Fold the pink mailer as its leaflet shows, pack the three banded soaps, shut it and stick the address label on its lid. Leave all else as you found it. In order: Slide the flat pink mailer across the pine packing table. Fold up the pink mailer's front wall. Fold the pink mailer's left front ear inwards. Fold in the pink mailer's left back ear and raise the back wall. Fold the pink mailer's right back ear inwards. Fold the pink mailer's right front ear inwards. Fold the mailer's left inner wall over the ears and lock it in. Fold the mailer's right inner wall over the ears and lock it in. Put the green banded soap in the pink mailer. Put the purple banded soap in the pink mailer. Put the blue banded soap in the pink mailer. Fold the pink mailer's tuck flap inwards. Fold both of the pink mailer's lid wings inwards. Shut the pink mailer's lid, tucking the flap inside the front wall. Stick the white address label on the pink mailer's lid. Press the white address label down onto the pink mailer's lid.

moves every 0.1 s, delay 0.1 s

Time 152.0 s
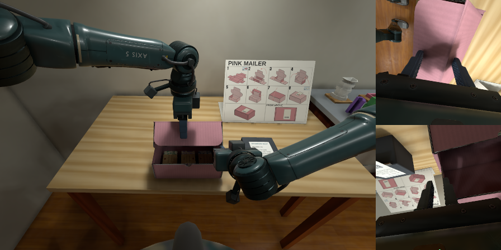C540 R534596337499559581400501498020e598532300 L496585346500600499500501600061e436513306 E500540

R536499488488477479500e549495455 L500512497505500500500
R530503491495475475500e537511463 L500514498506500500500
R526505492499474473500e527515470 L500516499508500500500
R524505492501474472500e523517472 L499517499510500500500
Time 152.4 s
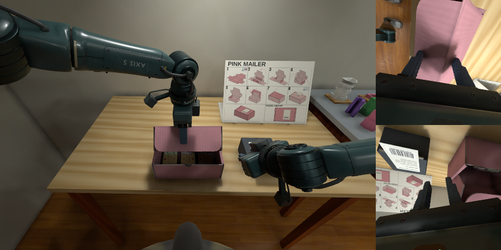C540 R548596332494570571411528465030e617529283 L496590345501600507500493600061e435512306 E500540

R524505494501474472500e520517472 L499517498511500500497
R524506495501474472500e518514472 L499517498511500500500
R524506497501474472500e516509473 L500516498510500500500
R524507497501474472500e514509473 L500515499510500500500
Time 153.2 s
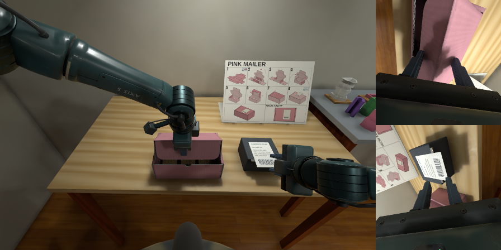C540 R567601328500571571493570429030e631539260 L496600344501594533500467594058e436509305 E500540

hold
hold
L499501500499500500497
hold
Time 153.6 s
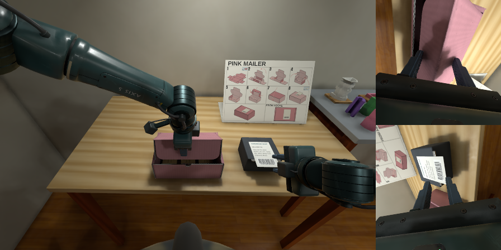C540 R569601327500571570500570429030e632540257 L496599344500594533500467594062e436509305 E500540

L499501500500500500500
L500501500
hold
hold
R500511498498502500500 L499506500503499500500
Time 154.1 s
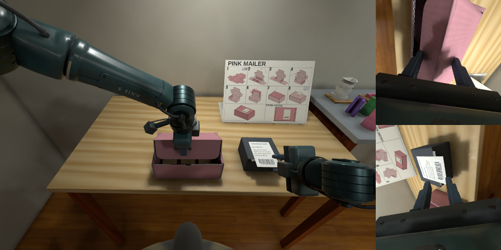C540 R569601327500571570500570429030e632539257 L496599344500594533500467594059e436509305 E500540

R500521496496503500500 L499510500506499500500
R501527496495503500500 L499513499507499500500
R501525497496503500500 L500512499506500500500e505505503
R500516498 L500512498505500500500e501508504
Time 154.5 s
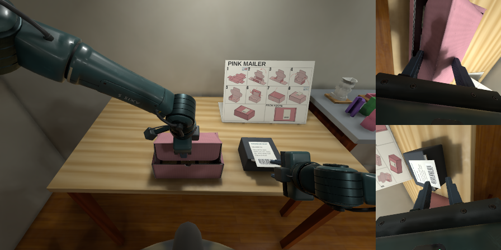C540 R569608326502574567497567426030e631541260 L496602344500592539499461592059e438508305 E500540

L500511497503500500500e499511505
L500509496500500500500e498508503
R500500500 L500506496496500500500e498506502
L500505495487500501500
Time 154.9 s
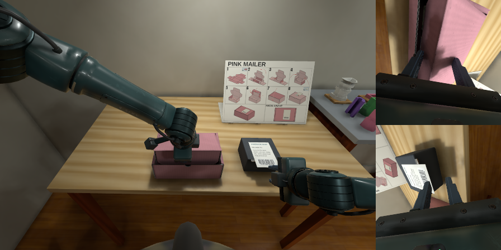C540 R569612326503575566496566425030e630542262 L496606343500590544499456590060e438512306 E500540

L500503495480500501500
L500503495477500500500
L500504495478500499500
L501505496480500499500
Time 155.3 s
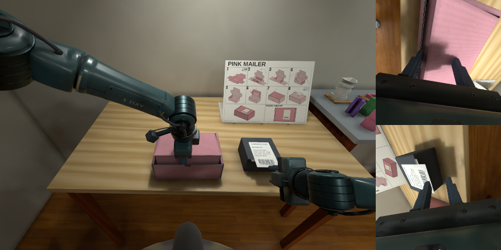C540 R569612326503575566496566425030e630542262 L496607341499597523499477597060e436516307 E500540

L501506496483500500500
L501506497486500500500
L501506497488501500500
L501506498492501500500
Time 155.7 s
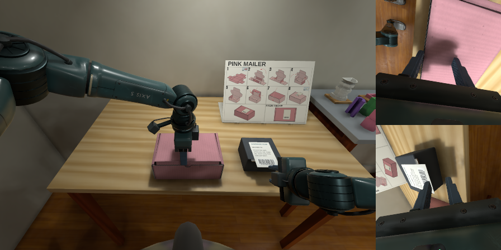C540 R569612326503575566496566425030e630542262 L496609340500600499499501600059e435523309 E500540

L501507498495500500500
L500507499497500500500
L500506499497500500500
hold
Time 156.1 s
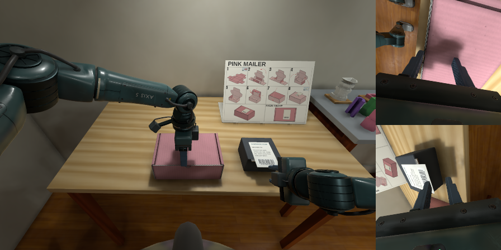C540 R569612326503575566496566425030e630542262 L496611339500600491499509600058e437527310 E500540

hold
R501502508 L500492499
R501502516502501500500 L499479500498498499460
R501501519503501499500 L497475504497493497460
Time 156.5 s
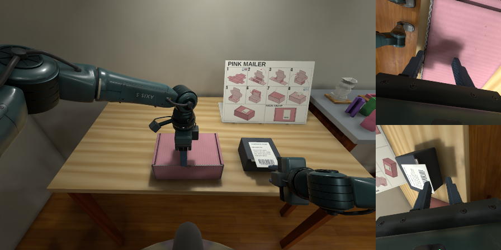C540 R569613328503575566496566425030e629542264 L496609339500599490499510599059e436525310 E500540

R501500518504500499500 L495480507495487496460
R501500518503500500500 L493489509494484495460
R501500516503500500495 L493495510494483494462
R500496511 L492499510494482494500
